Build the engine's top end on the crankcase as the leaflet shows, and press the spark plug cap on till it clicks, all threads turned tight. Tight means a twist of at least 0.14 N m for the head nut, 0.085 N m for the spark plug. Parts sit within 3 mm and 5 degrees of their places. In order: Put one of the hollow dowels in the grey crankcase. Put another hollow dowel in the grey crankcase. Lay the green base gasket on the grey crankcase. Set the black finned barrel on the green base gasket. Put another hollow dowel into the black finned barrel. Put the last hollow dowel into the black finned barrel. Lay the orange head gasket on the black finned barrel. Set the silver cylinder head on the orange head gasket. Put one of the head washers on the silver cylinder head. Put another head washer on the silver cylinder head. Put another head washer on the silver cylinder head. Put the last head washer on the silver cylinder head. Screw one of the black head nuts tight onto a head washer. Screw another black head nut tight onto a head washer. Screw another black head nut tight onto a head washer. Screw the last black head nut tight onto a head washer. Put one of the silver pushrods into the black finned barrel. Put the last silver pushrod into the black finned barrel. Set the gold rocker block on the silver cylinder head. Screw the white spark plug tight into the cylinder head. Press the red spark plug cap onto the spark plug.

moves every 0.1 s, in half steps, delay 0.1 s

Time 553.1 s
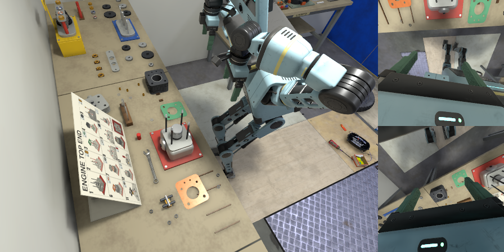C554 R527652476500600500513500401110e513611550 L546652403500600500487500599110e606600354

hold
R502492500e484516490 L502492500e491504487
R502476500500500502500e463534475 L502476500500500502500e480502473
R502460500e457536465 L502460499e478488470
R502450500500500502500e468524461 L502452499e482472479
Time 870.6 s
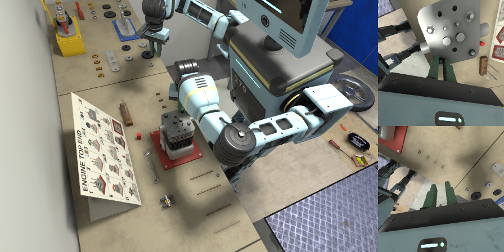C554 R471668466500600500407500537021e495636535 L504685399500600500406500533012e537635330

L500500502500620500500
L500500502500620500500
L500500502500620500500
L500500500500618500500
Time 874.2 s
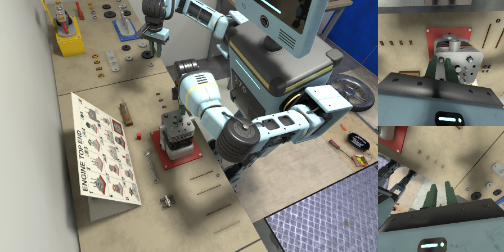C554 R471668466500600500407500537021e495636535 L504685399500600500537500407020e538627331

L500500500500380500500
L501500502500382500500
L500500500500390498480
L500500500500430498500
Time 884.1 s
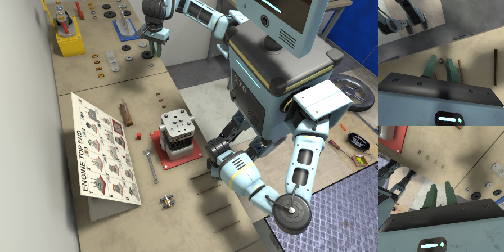C554 R471668466500600500407500537021e495636535 L548733352520598498489500401027e581662292

hold
L500500500500500500473
hold
hold
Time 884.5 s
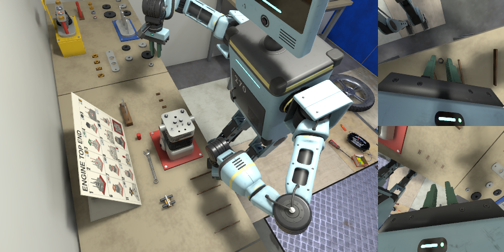C554 R471668466500600500407500537021e495636535 L548733352520598498489500401019e581662292

hold
hold
hold
L500482500
L500460500500498500500
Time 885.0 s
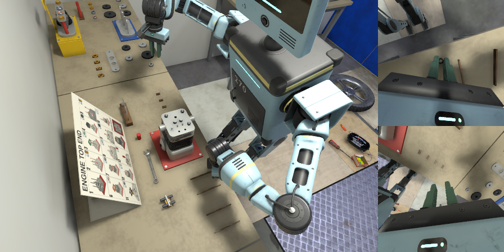C554 R471668466500600500407500537021e495636535 L548732352520598498489500401012e581662292

L495430503500488500500
L486406507500474498500
L470390515500458498500e482448500
L453388526500444498500e467446508
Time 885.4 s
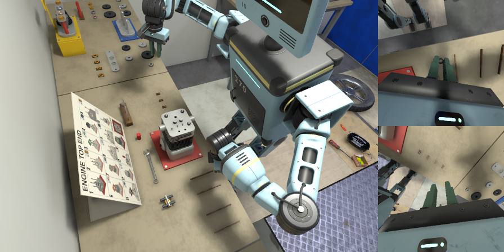C554 R471668466500600500407500537021e495636535 L545713353520598501508500400012e580653291

L432392535500432498500e453450517
L418404540502426500500e444456526
L409416546502420500500e438460534
L402424548500416500500e437460538
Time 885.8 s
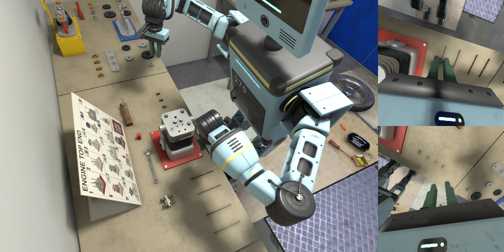C554 R471668466500600500407500537021e495636535 L528692361517598512558500419012e569643296

L395434551500414500500e438460545
L395446551502412500500
L400454546502416500500
L412468538500422500500
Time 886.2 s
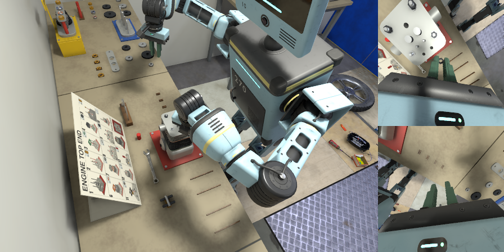C554 R471668466500600500407500537021e495636535 L506680372507598520595500469012e556636306

L431478529500432500500
L450488521500444502500
L470498511500460502500
L486504505501474502500
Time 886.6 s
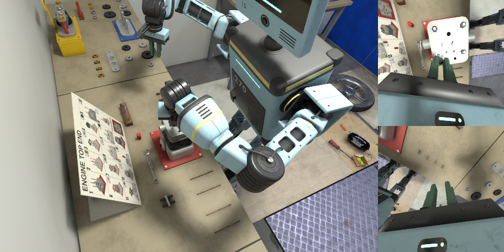C554 R471668466500600500407500537021e495636535 L495676377498598521599500511012e550632312

L494514501
L498520500500496500500
L500516500
hold
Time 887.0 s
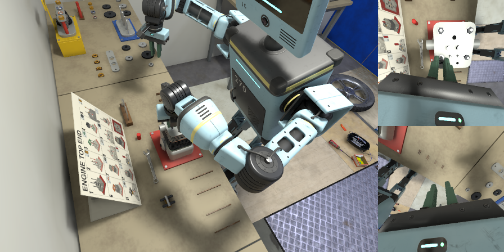C554 R471668466500600500407500537021e495636535 L494680377496598521599500517012e551634312

hold
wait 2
L502502500
L504504501
L504506501
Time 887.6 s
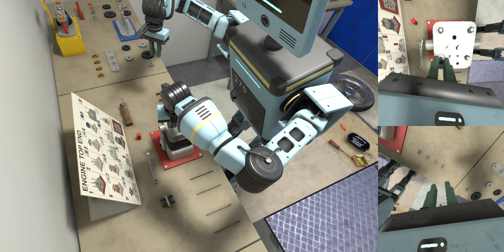C554 R471668466500600500407500537021e495636535 L494680377496598521599500517012e551634311

L501508502
L500510502
L500512500
L500510500
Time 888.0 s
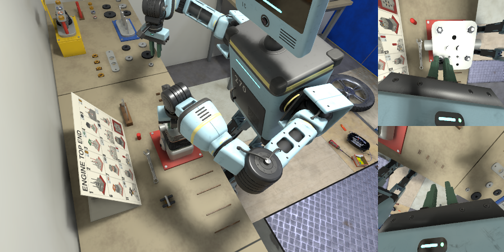C554 R471668466500600500407500537021e495636535 L495682377496598521599500517012e551635311

L500510500
L500510500
L500510498
L500500498
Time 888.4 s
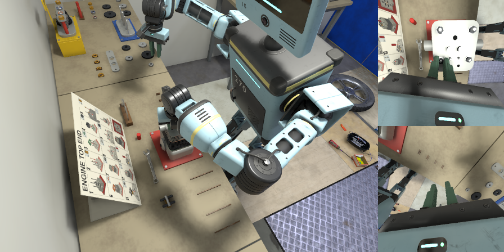C554 R471668466500600500407500537021e495636535 L494683377496598521599501517012e551636311

hold
hold
hold
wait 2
L500500498500500500510
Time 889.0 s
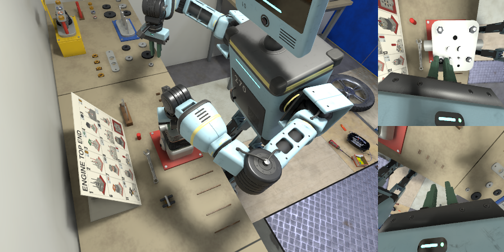C554 R471668466500600500407500537021e495636535 L494683377496598521599500517012e551636311

L502500499500500500506
hold
hold
L500500500494500499500
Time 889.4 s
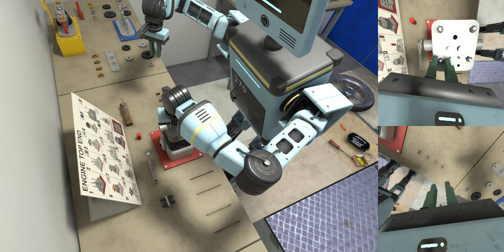C554 R471668466500600500407500537021e495636535 L494683377496598521599501517018e551636311

L500502500483500496500
L500502498475500494500
L500504500473502493500
L500502500476500496482
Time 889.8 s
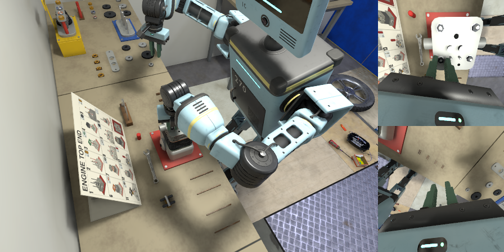C554 R471668466500600500407500537021e495636535 L495684377500600505599500516018e546632317

hold
L500500498496500499500
hold
L500500498500518500500
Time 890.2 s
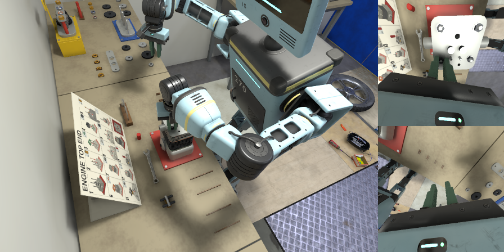C554 R471668466500600500407500537021e495636535 L494684377500600500599500517012e545630319

L500502500500556500500
L500502498500588500500
L500502498500608500500
L500502498500616500500
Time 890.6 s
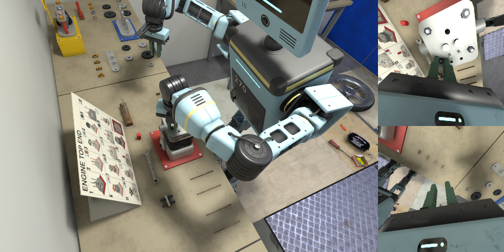C554 R471668466500600500407500537021e495636535 L494684377500600500596500471012e545632319

L500502498500620502500
L500502500500620502500
L500502500500620500500
L500502500500620500500
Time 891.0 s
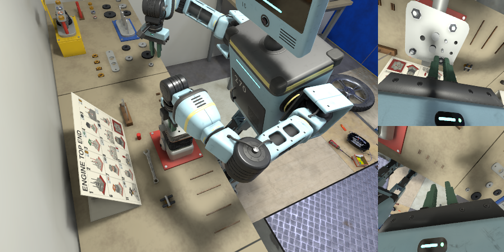C554 R471668466500600500407500537021e495636535 L495684377500600500527500404012e544635319

L500502500500618500500e500502498
L500502500500620500500
L500502500500620502500
L500502500500620502500
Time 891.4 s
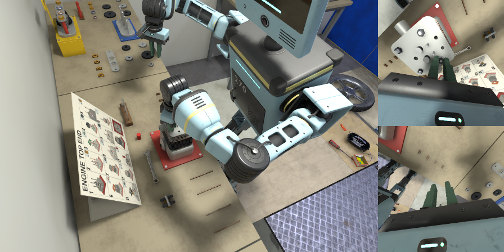C554 R471668466500600500407500537021e495636535 L495684377500600500442499418012e544636318

L502502500500620500500
L502502500500620500500
L502502500500620500500
L502502500500620500500
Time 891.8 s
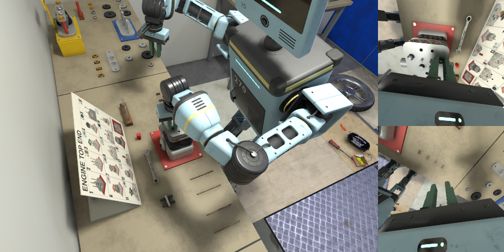C554 R471668466500600500407500537021e495636535 L494684377499600500400499494012e544638318

L502502500500618500500
L502502500500620500500
L504502501500620500500e500500502
L504502501500620500500
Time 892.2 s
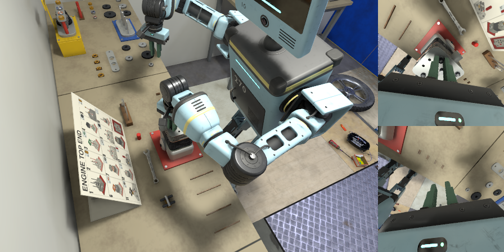C554 R471668466500600500407500537021e495636535 L494684377499600501432499573012e544639318

L504502501500620500500
L504502501498618500500
L504502501498618500500
L504502501500596500500
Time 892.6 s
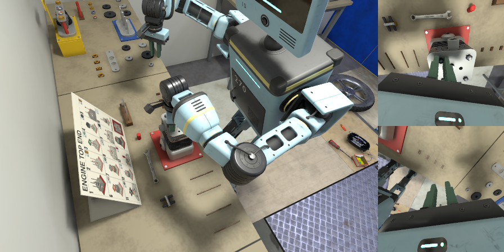C554 R471668466500600500407500537021e495636535 L494684377500600500513500599012e544640319

L504502501500550498500
hold
hold
L500500500500500500500
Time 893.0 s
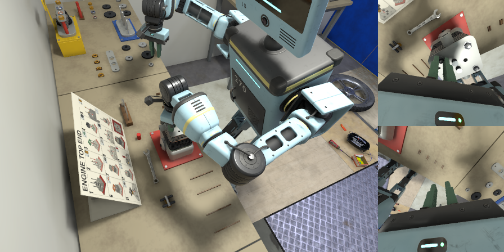C554 R471668466500600500407500537021e495636535 L494684377500600501535500594012e544641319

hold
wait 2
L500500500500500500510
L500500500500500500505
L500500500500498500500
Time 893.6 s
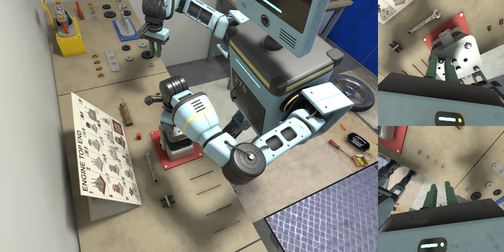C554 R471668466500600500407500537021e495636535 L494684377500600500535500594020e544641319

L502500500500472500500
L502502500500434498500
L500502500500404498500
L500500500500388500500
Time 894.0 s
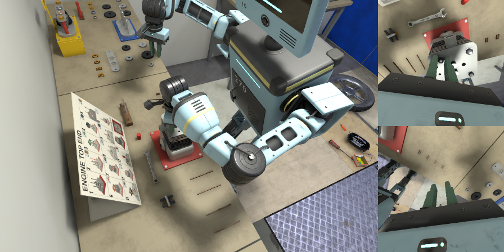C554 R471668466500600500407500537021e495636535 L494685377500600501493499600017e544641319

L500500500500382500500
L500500500500380500500
L500500500500380498500
L500500500500380498500e502490499
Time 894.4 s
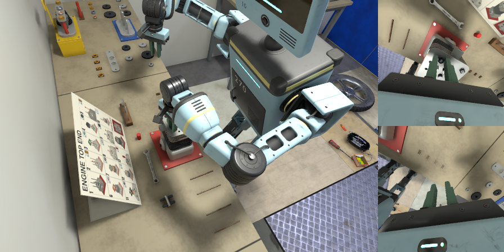C554 R471668466500600500407500537021e495636535 L494684377500600501419500558017e544640319

L500500500500380500500
L500500498500380500500
L500500500500380500500
L500500500500380500500
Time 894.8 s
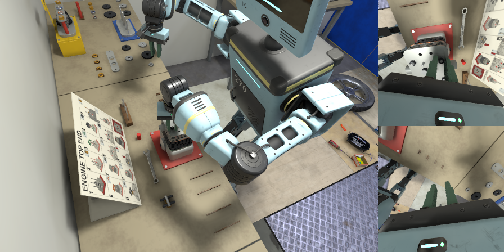C554 R471668466500600500407500537021e495636535 L495684377500600500404500473017e544639318

L500500500500382500500
L500500500500382500500
L500500500500380500500e500488500
L500500500500380500500
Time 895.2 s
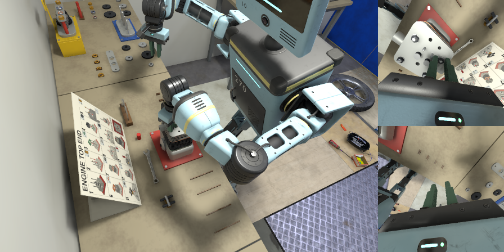C554 R471668466500600500407500537021e495636535 L494684377499600500450499414017e544638319

L500500498500380500500
L500498500500380500500
L500500500502380499500
L500500500502380500500
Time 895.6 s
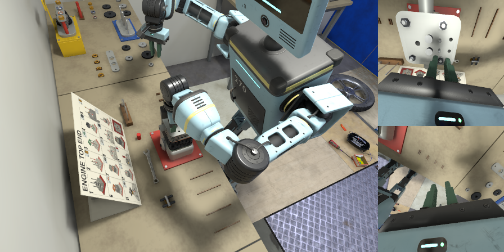C554 R471668466500600500407500537021e495636535 L495684377500600500546500411017e544636319

L500500498500380500500e502486500
L500500500500382498500
L500500500500382498500
L500502500500384498483
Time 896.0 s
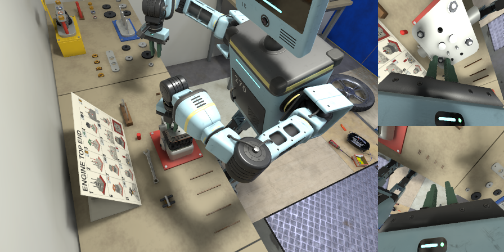C554 R471668466500600500407500537021e495636535 L495685376501600500598499480017e545634319

L500498500500418500500
L502500500500464500500
hold
hold
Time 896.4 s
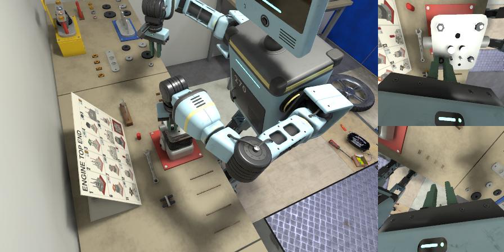C554 R471668466500600500407500537021e495636535 L494685376500600500599500517012e545633319

L500500500500528500500
L500500500500568500500
L502500500500598500500
L502500500500612502500
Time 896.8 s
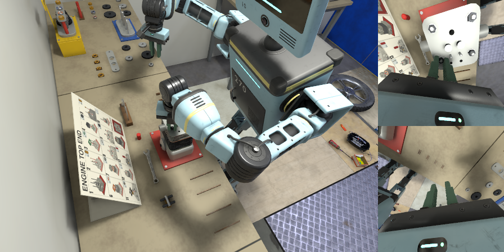C554 R471668466500600500407500537021e495636535 L494685376500600500597500474012e545634319

L502500500500616502500
L502500500500618500500
L502500500498620500500e500500500
L502500500500620500500
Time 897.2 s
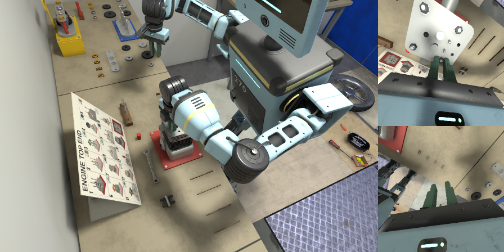C554 R471668466500600500407500537021e495636535 L494685377500600500542500409012e544636319

L502500500500620500500
L502500499500620500500
L502500499500620500500
L502500499500620500500
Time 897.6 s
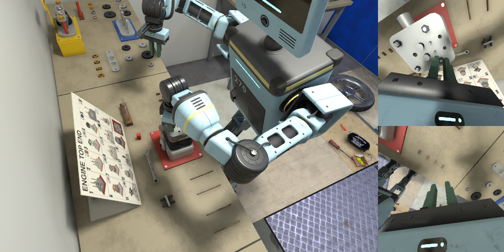C554 R471668466500600500407500537021e495636535 L494685377500600500455500410012e544637319

L502500499500620500500
L502500499500620502500
L502500499500618502500
L502500499500618500500
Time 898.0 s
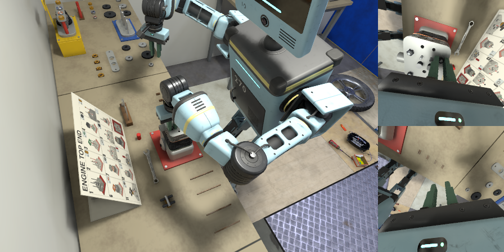C554 R471668466500600500407500537021e495636535 L494685377499600501402499478012e544639318

L500500498498620500500e500498500
L500500498498620500500
L500500498500620500500
L500500498500620500500
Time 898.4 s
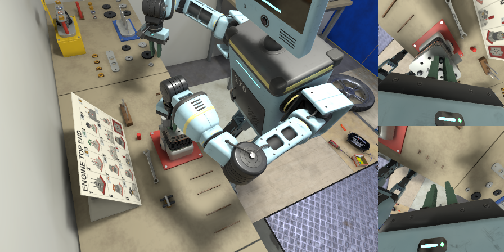C554 R471668466500600500407500537021e495636535 L495685377500600500415500553012e544639318

L500500498500618502500
L500500500500618502500
L500500500500618500500
L500500500500618500500
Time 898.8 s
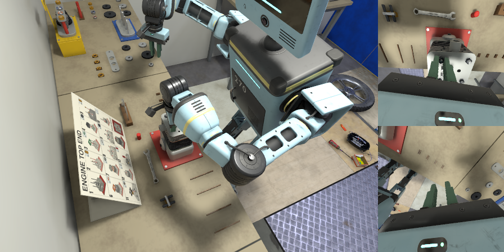C554 R471668466500600500407500537021e495636535 L495685377500600501498499600012e544641319

L500500500500584500500
L500500500500536500500
hold
hold
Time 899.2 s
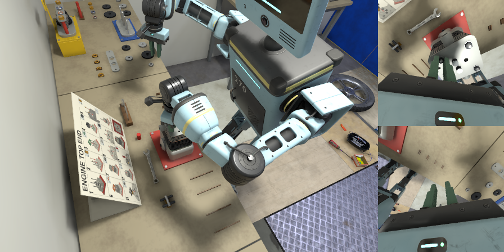C554 R471668466500600500407500537021e495636535 L495685377501600500535499594012e544642319

L500500502500500500510
L500500502500500500505
L500500500
hold
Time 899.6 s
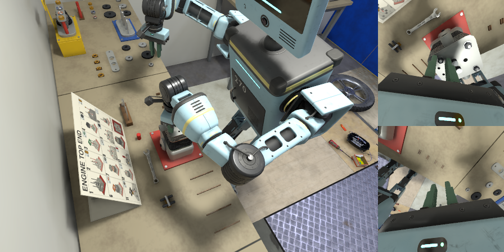C554 R471668466500600500407500537021e495636535 L495685377501600500535499594017e544642319

L500500498500488500500
L500500500500454500500
L500500500500418500500e502490499
L500500500500394500500
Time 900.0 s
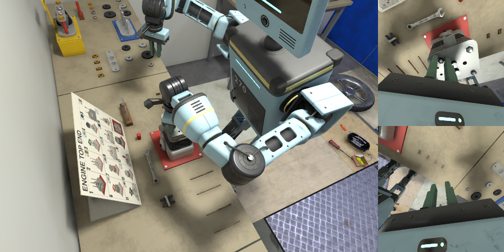C554 R471668466500600500407500537021e495636535 L495685377501600500503500600017e544641319

L500498500500384500500
L500502500500382500500
L500500500500380500500
L500500500500380498500
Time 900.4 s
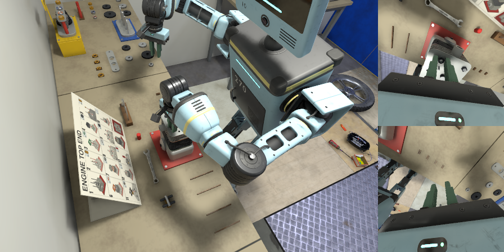C554 R471668466500600500407500537021e495636535 L495685377500600500434500575017e544640318

L500500500500380498500
L500500500500380500500
L500500500500380500500e502488499
L500500500500380500500
